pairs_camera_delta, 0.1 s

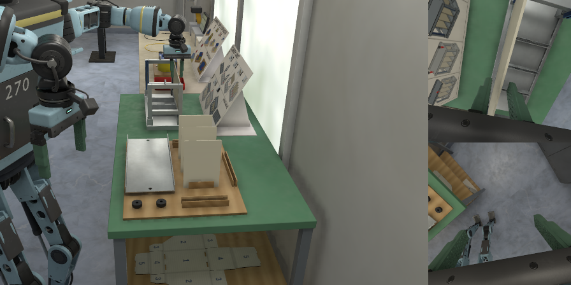R -303 31 891, -5 89 45, -31 42 -86, 110. L -158 -289 1872, -5 89 45, -98 4 -18, 26. Base. Camera 772, 5 -89 -45

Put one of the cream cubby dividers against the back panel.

R: position x=+0 y=+0 z=+0 | L: position x=+5 y=-32 z=-31 rotation rx=-0.2 ry=-4.4 rz=-2.4 | base forward=+0 left=+0 turn_left=+0.0
